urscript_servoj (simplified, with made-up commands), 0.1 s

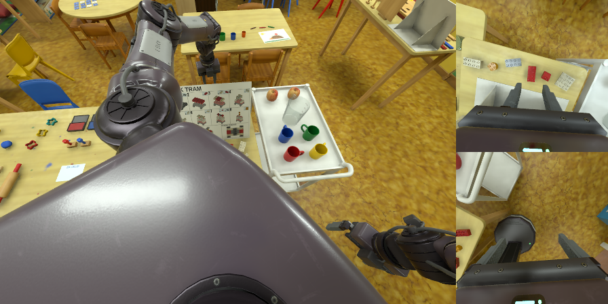R joints 106 51 -122 128 -69 -3 -24, 356 -197 234, 0 0 -100, 12 -99 0, 110. L joints 89 67 -124 43 -60 20 -37, 436 689 178, 4 10 -99, 93 -36 0, 43. Torso joints 817. Base. Head 54 64. Camera 92 52 766, 26 36 -90, 80 -59 0
right: servoj([1.8557, 0.8962, -2.1323, 2.2272, -1.1988, -0.0591, -0.4237])
right: rq_move(0)
left: servoj([1.5477, 1.1612, -2.1631, 0.7592, -1.0412, 0.3412, -0.6393])
left: rq_move(154)
set_torso([0.817])
set_base([0.000, 0.000, 0.0000])
set_head([0.9353, 1.1119])

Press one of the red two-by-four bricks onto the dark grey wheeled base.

right: servoj([1.8805, 0.9005, -2.1326, 2.2402, -1.2078, -0.0411, -0.4155])
left: servoj([1.5792, 1.1689, -2.1766, 0.7717, -1.0578, 0.3355, -0.6437])
set_torso([0.791])
set_base([0.000, 0.000, 0.0003])
